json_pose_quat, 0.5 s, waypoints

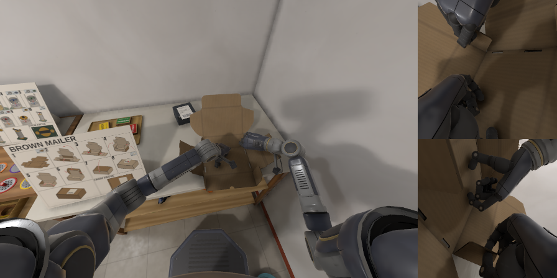R 548 -204 68, 77 2 -63, 4 100 7, 0, tips 16 38 106, 19 51 109, 6 44 63, -10 41 57, -22 41 51. L 478 -82 -1, 0 0 -100, -80 60 0, 30, tips 16 -16 107, 16 -79 107, 6 -44 74, -10 -40 66, -21 -39 59. Base. Camera 106 -3 622, 64 -2 -77, -3 -100 0
{"right": {"position": [0.548, -0.204, 0.068], "rotation": [0.427, 0.031, 0.904, 0.024], "gripper": 0.000, "thumb": [0.016, 0.038, 0.106], "index": [0.019, 0.051, 0.109], "middle": [0.006, 0.044, 0.063], "ring": [-0.010, 0.041, 0.057], "little": [-0.022, 0.041, 0.051]}, "left": {"position": [0.478, -0.082, -0.001], "rotation": [0.002, 0.446, -0.895, 0.002], "gripper": 0.030, "thumb": [0.016, -0.016, 0.107], "index": [0.016, -0.079, 0.107], "middle": [0.006, -0.044, 0.074], "ring": [-0.010, -0.040, 0.066], "little": [-0.021, -0.039, 0.059]}, "base": [0.000, 0.000, 0.000]}

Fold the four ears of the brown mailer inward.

{"right": {"position": [0.517, -0.210, 0.032], "rotation": [0.426, 0.044, 0.904, -0.002], "thumb": [0.020, 0.058, 0.091], "index": [0.025, 0.029, 0.088], "middle": [0.006, 0.045, 0.063], "ring": [-0.010, 0.042, 0.056], "little": [-0.021, 0.041, 0.052]}, "left": {"position": [0.478, -0.079, -0.011], "rotation": [0.001, 0.446, -0.895, 0.001], "gripper": 0.032, "thumb": [0.013, -0.014, 0.109], "index": [0.016, -0.078, 0.108], "little": [-0.021, -0.039, 0.060]}}
